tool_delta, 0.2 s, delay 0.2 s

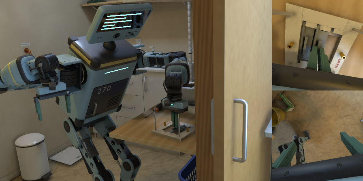R -360 370 1120, 0 100 0, -81 0 -58, 110. L 147 510 1255, 0 100 0, -73 0 68, 5. Base. Camera 542, -2 26 97, 100 7 0

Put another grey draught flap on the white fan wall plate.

L500500505500500500495 B500500500
